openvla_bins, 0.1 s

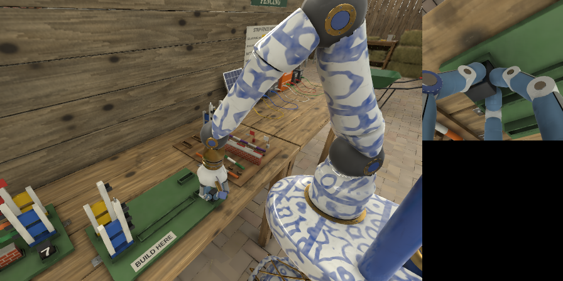R -2 183 672, -4 78 62, -97 -17 15, 11, tips 0 -17 146, 4 3 145, -16 11 146. Base. Camera 1407, 0 -85 -53

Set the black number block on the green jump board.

128 128 128 128 128 128 26 128 127 128 128 128 128 127 129 128 128 128 128
